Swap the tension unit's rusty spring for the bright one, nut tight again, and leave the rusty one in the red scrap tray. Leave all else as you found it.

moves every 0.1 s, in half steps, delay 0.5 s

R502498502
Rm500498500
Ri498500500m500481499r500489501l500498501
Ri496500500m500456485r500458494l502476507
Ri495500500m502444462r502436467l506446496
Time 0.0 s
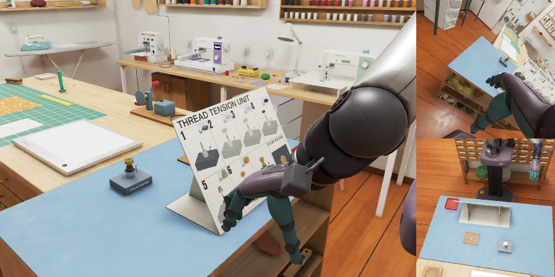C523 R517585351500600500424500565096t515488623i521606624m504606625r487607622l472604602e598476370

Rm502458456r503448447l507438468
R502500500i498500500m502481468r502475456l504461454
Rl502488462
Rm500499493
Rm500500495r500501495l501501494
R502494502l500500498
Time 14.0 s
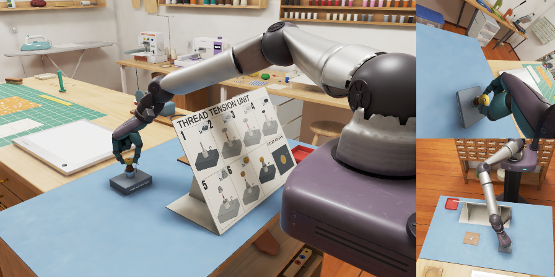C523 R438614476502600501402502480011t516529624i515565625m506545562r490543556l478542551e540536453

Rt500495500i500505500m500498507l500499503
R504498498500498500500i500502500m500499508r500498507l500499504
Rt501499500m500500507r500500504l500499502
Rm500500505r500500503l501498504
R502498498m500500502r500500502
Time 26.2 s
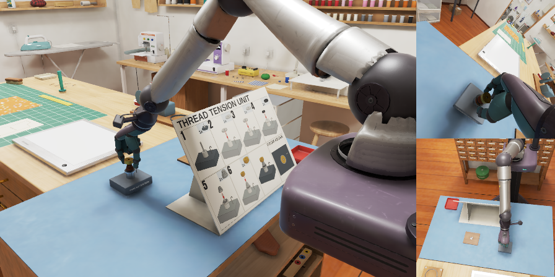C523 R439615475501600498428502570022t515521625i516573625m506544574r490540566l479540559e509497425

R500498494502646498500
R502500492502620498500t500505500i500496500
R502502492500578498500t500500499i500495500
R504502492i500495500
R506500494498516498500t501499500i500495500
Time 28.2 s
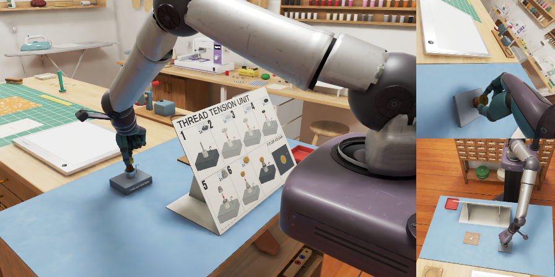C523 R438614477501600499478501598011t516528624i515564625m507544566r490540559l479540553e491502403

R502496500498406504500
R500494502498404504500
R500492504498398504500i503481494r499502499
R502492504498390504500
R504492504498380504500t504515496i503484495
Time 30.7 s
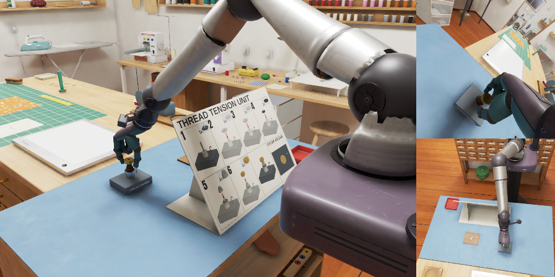C523 R439615475502600498421502562022t515521624i515573625m506544574r490541565l478538559e514499430

R498496498504646498500t501504500i500496500e441602452
R500498494502644498500
R502502490500612498500t500499500i500496500
R502502488498570498500i500497500
Ri500496500
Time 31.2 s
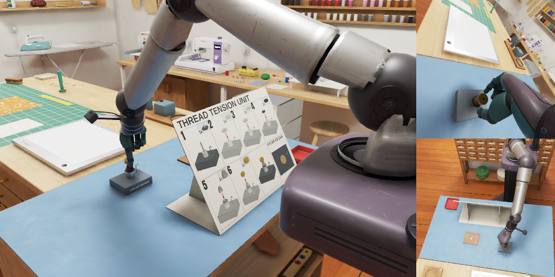C523 R439613477499600499491501600022t515521624i515573625m506544574r490540566l478539560e491503402

R504500494
Ri500496500
Rt500501500i499500500
Rt500506500i500495499m500500499r500500499l501500499
Rt501512498i501489497m500500497r500500497l501500497
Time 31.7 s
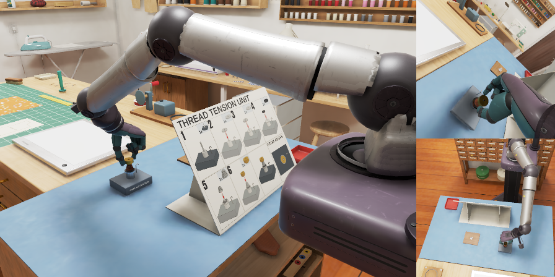C523 R438613477499600500555500583019t515522624i516567625m506544574r490540566l478539560e485518402

Rt501516496i502484495
Rm500500497r500500497l501500497
R502500498500496500500t501513497i502483495m500500497r500500497l501500497
R502498498500464500500m500500497
R502498498500422500500i503484495m500500497r500500497l500500498
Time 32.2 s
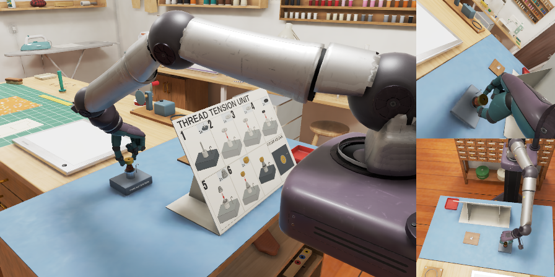C523 R438613477500600500557500582013t515527624i515566625m506544573r490540565l479539559e485519402

R502498498500386500500m500500497r500501497l500500498
R502498498500366500500
R502498496500358502500t501514496m500500497r500501498l500501498
R502500496498356502500
R502500494500364502500
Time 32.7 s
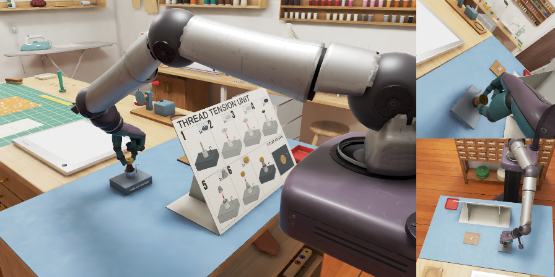C523 R438613477500600500545500589011t515528624i515564625m506544568r490540561l479539554e486515400

R502500494500378502500m500501498r500501499l500501499
R502502492500390502500
R502500494500398502500e671536684
R500498496498404504500t500510498r499501499l500501499e683574677
R500496498498406504500
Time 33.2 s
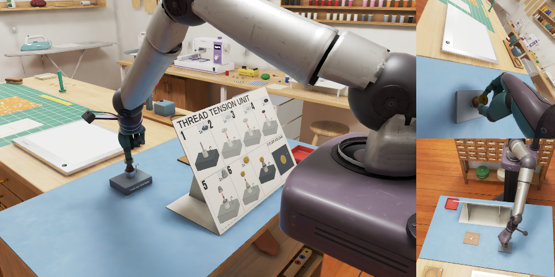C523 R438614477501600499457501590010t516528623i516564625m506544564r490541558l479540552e496499409

R500494500498404504500t503510498i503482495r499501499
R502492502498396504500
R504492504498388504500t505513497i502484495
R504494504496376504500
R506494502496374504500t503511497i501490497
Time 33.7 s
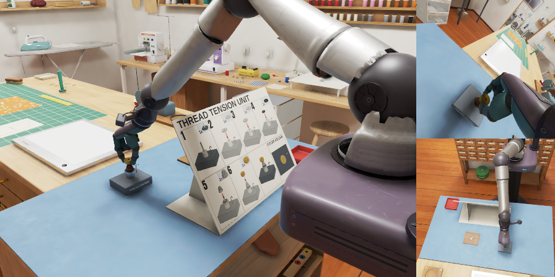C523 R438614476502600500410502543010t513530623i516565625m506545563r490542556l478542551e525504440

R506496500496396504500t498504499i501497499
R506496498496430504500t496499500i501502500
R504496498498470502500t496497500i501504500
R504498498498506500500t497495499i500506500m500500501r500500501
R504498498500552498500t499495499i500507500m500499505r501498503l500499501
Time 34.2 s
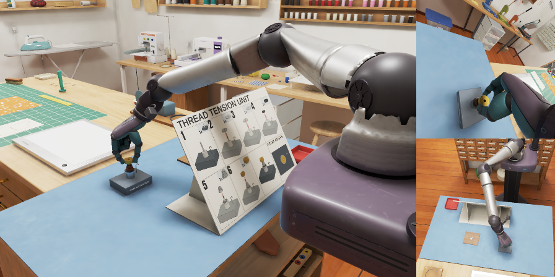C523 R438614476502600501405502470012t518527624i516562625m506545563r489542556l478542551e539534452

R504498500500590498500t500498500i499506500m500500506r500498506l501498505
R504498498500610500500m500500506r500498505l501497505e560406516
R504500496500614502500t501501501m500500506l501499506
R504502494500610502500i499500500m500499505r500500502
R504500496500602502500t501500500r500500502l500500503
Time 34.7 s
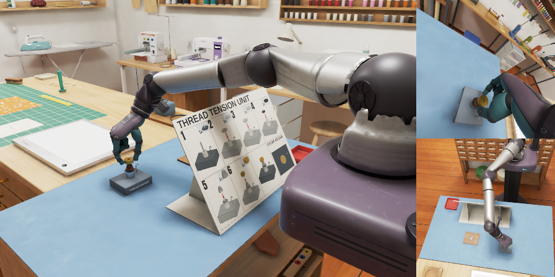C523 R438613476500600500413500451020t514522624i516569625m506544564r490542557l478542551e535539451

R504500496500594502500m500500502r500500502
R504496500500590502500r500500502
R504494504502592502500r500500502l500500501e328398343
R502490506502594502500r500500502
R500486506504598502500
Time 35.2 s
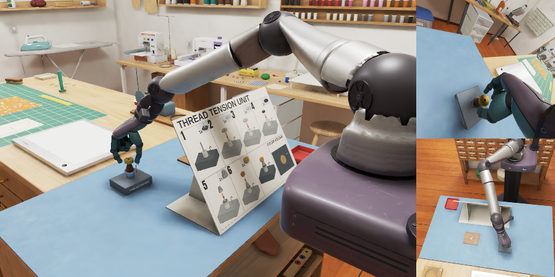C523 R438614476502600500402502520021t515521624i515572625m506543573r490540563l479539558e537516449

R498484506504612502500
R498484506506626500500l501500500
R496486504506638500500e394564367
R496490500506644500500t500504500i500496500e422584412
R498496496504646498500t500505500
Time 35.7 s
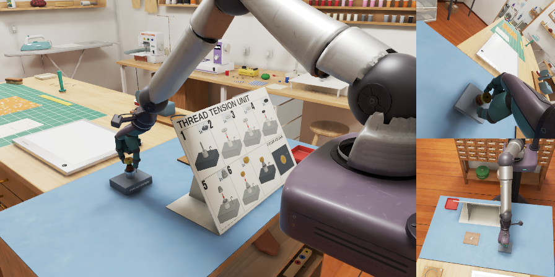C523 R439615475501600498431502573022t515521624i515573625m506544574r490540566l478539559e507497423

R500500494502642498500
R502502490500608498500t500499500i500496500
R504502488498566498500i500496500
Ri500496500
Ri500496500
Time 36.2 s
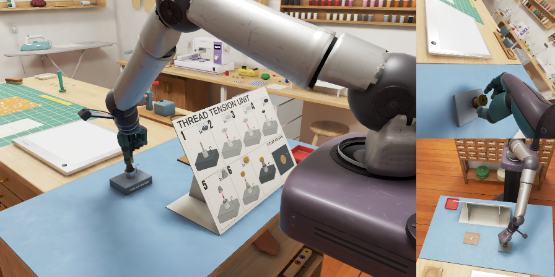C523 R439613477499600500512500599018t515523624i515570625m506544574r490540566l479539559e488507399

Rt500502500i500499500
Rt501508498i501493498m500500499r500500499l500500499
R502500498t501514497i502488496m500500497r500500497l500500497
R502500498500500500500t501516496i502484495
R500498498500496500500m500500497r500500497
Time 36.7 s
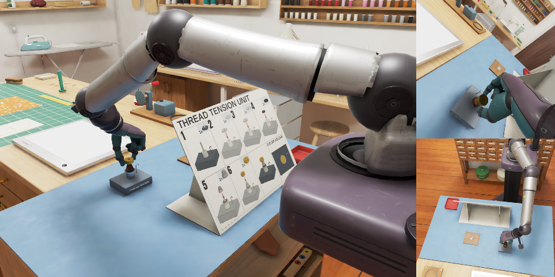C523 R438613476500600500556500583018t515522624i515567625m506544574r490540566l479539559e485519401

R500498500500462500500t501513497i502484495m500500497r500500497l501501498
R500498500500420500500m500500497l501501498
R502498500500382500500m500500497r500500497l501501498
R502498498500364500500m500500497r500500497l500500498
R502498496500356500500
